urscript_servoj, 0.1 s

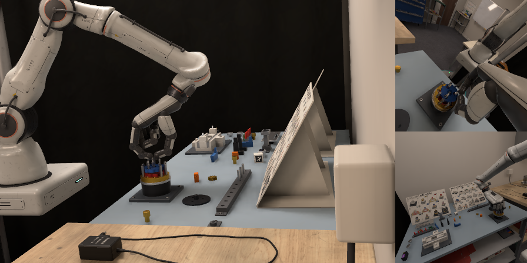R joints -14 26 98 -42 117 140, 465 63 97, -3 -5 -100, -96 -27 4, 0, tips 24 54 154, 26 77 156, 10 64 89, -14 61 80, -31 59 73. Torso joints 506. Base. Camera 948 -1182 424, -26 95 -19, 96 25 -9
servoj([-0.2406, 0.4454, 1.7189, -0.7363, 2.0424, 2.4495])
rq_move(255)
set_thumb([0.024, 0.054, 0.154])
set_index([0.026, 0.077, 0.156])
set_middle([0.010, 0.064, 0.089])
set_ring([-0.014, 0.061, 0.080])
set_little([-0.031, 0.059, 0.073])
set_torso([0.506])
set_base([0.000, 0.000, 0.0000])

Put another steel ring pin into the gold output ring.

servoj([-0.2399, 0.4450, 1.7213, -0.7364, 2.0420, 2.4484])
set_thumb([0.025, 0.063, 0.150])
set_index([0.028, 0.069, 0.152])
set_little([-0.030, 0.059, 0.072])
